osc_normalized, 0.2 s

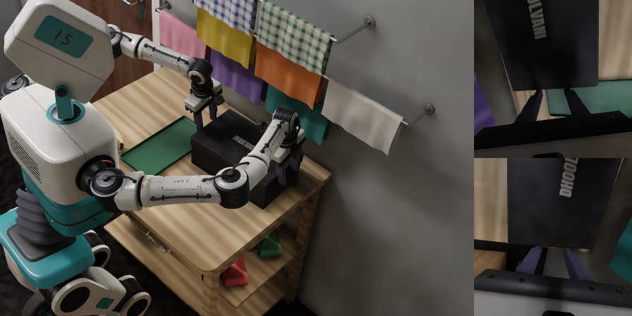R 609 -355 108, 22 -1 -98, 96 16 21, 55. L 554 -15 107, 20 8 -98, -97 -15 -21, 55. Base. Camera -470 -1209 1480, 50 51 -70, 75 -65 7

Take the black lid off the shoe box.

[0.000, -0.006, 0.007, 0.000, 0.000, 0.000, 0.14, -0.001, 0.006, 0.009, 0.000, 0.000, 0.000, 0.14, 0.000, 0.000, 0.000]
